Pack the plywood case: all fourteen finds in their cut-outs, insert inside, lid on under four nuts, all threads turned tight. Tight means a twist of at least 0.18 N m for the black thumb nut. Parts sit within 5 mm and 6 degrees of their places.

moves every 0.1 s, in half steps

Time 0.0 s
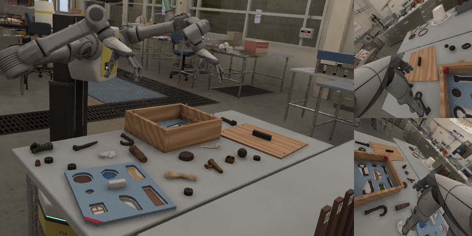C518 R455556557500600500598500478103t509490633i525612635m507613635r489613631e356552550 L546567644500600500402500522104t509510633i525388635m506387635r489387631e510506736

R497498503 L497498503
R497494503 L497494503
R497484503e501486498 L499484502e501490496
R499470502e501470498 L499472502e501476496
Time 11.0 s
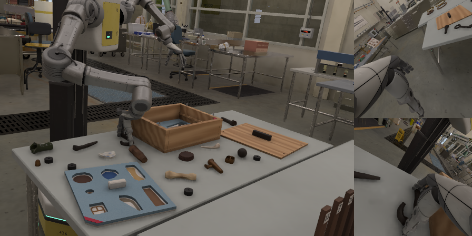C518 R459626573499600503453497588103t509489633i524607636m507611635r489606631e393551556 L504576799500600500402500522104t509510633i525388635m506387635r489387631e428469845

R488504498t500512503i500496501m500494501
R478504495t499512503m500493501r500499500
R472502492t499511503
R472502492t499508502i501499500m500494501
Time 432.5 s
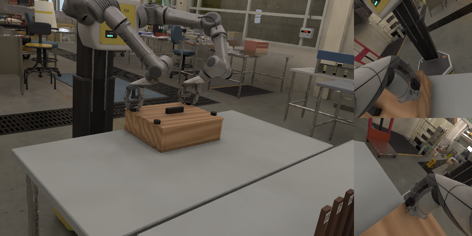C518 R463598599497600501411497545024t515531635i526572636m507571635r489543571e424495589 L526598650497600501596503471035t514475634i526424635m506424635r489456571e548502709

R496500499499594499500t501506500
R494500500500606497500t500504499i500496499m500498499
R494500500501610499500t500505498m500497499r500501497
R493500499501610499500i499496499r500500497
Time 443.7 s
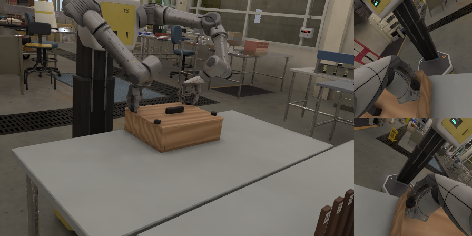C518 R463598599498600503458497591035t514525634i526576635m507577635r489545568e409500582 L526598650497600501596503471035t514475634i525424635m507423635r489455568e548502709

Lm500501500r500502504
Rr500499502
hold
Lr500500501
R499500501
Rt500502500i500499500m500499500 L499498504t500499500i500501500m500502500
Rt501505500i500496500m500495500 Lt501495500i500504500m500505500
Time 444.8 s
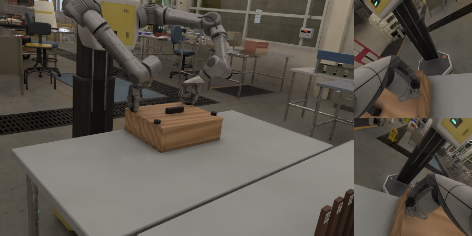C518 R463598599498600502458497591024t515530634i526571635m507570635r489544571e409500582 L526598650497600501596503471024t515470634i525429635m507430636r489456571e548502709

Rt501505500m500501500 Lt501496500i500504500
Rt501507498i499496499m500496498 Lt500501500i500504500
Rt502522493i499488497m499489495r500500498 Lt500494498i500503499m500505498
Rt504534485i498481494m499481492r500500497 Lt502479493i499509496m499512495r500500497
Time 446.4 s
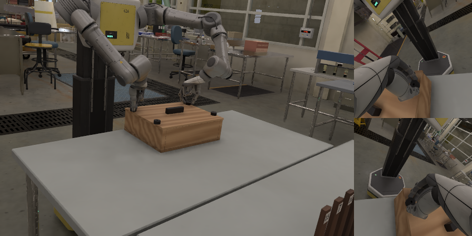C518 R463598599499600503494497600018t516533634i526568635m508568635r489546560e400499578 L526598650497600501596503471018t516466634i525433635m507431635r489454561e548502709

Rt504538482i497482493 Lt504464483
Rt504538482 Lt504464483m499520491
Rt504538482 Lt504464483
Rt504538482 Lt504464483
Rt504538482 Lt504464483
Rt504538482 L497498500t504464483
Rt504538482 Lt503464483
Rt504538482 L497496500t503464483
Rt504538482 Lt503464483
Rt504538482 Lt503464483
Rt504538482 Lt503464483
Rt502521493i498491497m499491496 Lt501481494i499509497m499511496
Rt500501500i500499500m500499500 Lt500499500i500501500m500501500
Rt500499500i500501500m500501500 Lt500501500i500499500m500499500
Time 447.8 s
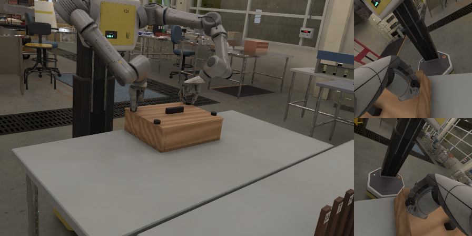C518 R463598599499600503496497600021t515532634i527569635m508569635r489546560e399499578 L526598650497600501596503471021t515468634i526432635m508430636r489454560e548502709

hold
Rt500500499i500501500m500501500 L497498500t500500499i499499499m500499499
Ri500501500
Rt499496500i500505500m500504500r500500501 Lt499504500i500495500m500496500r500500501
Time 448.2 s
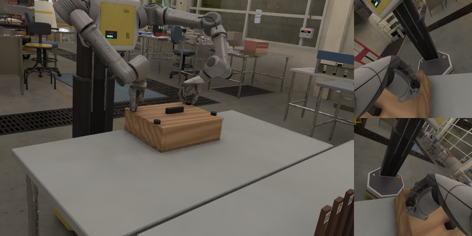C518 R463598599499600503497497600023t515530634i527570635m508570635r489546560e399499578 L526598650497600501596503471024t515469633i526431635m508428635r489454560e548502709

Rt499493500i499508500m499508500r500498505 Lt499507500i500492500m500494500r500502505
Rt499493500i499506500r500497507 Li500491501m499496500r500501506
R499498501t499494500i499502500m499503500r500497507 Lt500503501i500497501r500501506
Ri499499500m499499500r500499506 Lt500500501r500501506
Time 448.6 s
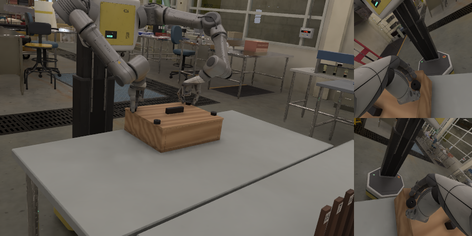C518 R463598599499600503498497600037t514523634i526577635m507578635r489543567e398499578 L526598650497600501596503471037t514476634i526422635m507423635r489455566e548502709

Rt500501500 Li500502500
Rr500501503 Lt500499500r500501503
Rt500503500
R499498501r500500501 Lr500500501
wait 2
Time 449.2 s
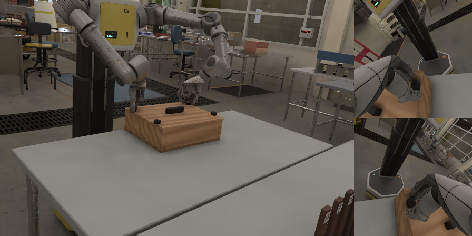C518 R463598599499600503498497600034t514525634i526576635m507576635r489543572e399499578 L526598650497600501596503471035t514475634i526424635m507423635r489456571e548502709

L500500503
R500498500
hold
R499498501
hold
L497496503
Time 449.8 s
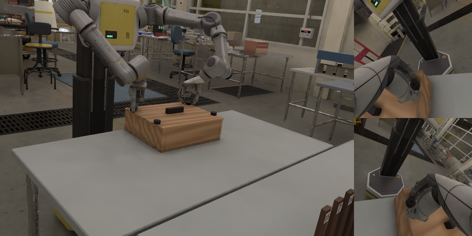C518 R463598598499600503498497600034t514525634i526576635m507576635r489543572e399500578 L526598650497600501596503471035t514475634i526424635m507423635r489456571e548502709

R499490501 L497488503
R499480501 L499478501
R499466501 L499464501
R496454502 L499454504500498500500
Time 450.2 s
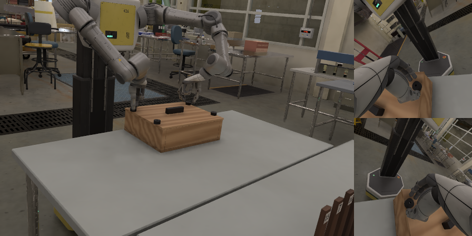C518 R463596598499600503498497600034t514525634i526576635m507576635r489543572e398497578 L526595650497600501596503471035t514475634i526424635m507423635r489456571e548499710

R490452496 L505450513500492500500
R481456494 L512456522500484500500
R468460485 L523460534500474500500
R455462478 L530460544500466500500e519468563
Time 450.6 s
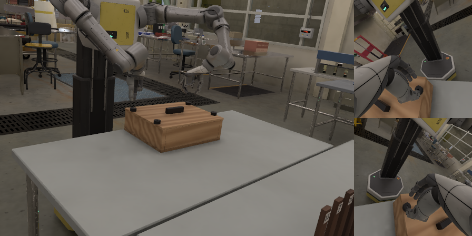C518 R459585596499600503498497600034t514525634i526576635m507576635r489543572e392491577 L529585654498600501598502482035t514475634i526424635m507423635r489456571e551492719

R445458472e453470495 L534460552500462500500
R438454468500500500500e449466497 L534460552500460500500
R442456469e452468500 L531462549500462500500
R454466477 L528466544501468501500
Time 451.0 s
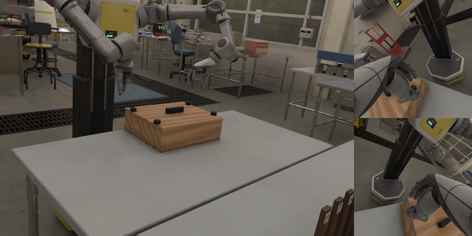C518 R448577590500600502498498600034t514525634i526576635m507576635r489543572e380483576 L536577664498600500600502510035t514475634i526424635m507423635r489456571e555484736

R468476485 L521474533501476501500
R480486490 L514484521500484500500
L506492508500492500500
R496496499 L500496503
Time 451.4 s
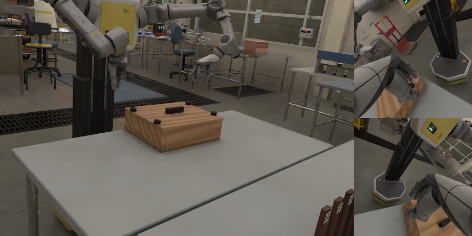C518 R443573587499600503498497600034t514525634i526576635m507576635r489543572e376481576 L540573669497600500597503523035t514475634i526424635m507423635r489456571e555482745

R499498501
hold
hold
hold
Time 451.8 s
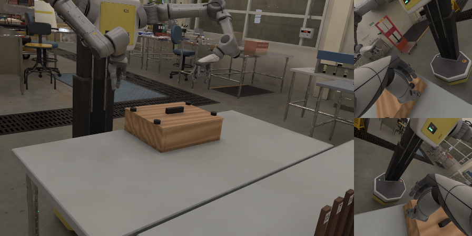C518 R443573587499600503498497600034t514525634i526576635m507576635r489543572e376481576 L540573669497600500597503523035t514475634i526424635m507423635r489456571e555482745

hold
R499498501
hold
hold
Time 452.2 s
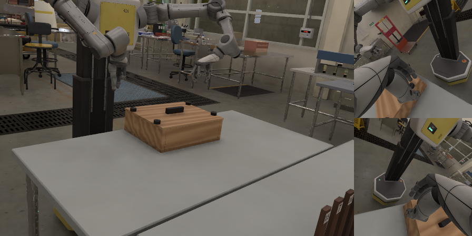C518 R443573587499600503498497600034t514525634i526576635m507576635r489543572e376481576 L540573669497600500597503523035t514475634i526424635m507423635r489456571e555482744

done
